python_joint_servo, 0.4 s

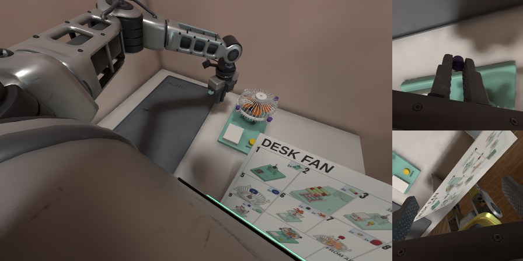R joints 158 56 -121 107 -49 107 -98, 325 -270 456, 0 0 -100, -58 -82 0, 110. L joints 88 32 -105 79 91 -74 115, 516 177 98, 0 0 -100, 93 -37 0, 15. Torso joints 430. Base. Head 32 57. Camera 99 37 509, 46 29 -84, 53 -85 0
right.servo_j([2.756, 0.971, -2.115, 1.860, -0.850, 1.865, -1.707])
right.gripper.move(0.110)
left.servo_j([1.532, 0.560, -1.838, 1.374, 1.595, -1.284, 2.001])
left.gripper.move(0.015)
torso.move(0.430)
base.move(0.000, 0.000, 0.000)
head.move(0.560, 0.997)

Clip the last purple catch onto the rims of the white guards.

right.servo_j([2.756, 0.972, -2.115, 1.861, -0.850, 1.864, -1.706])
left.servo_j([1.581, 0.227, -1.737, 0.881, 1.681, -1.456, 1.576])
left.gripper.move(0.000)
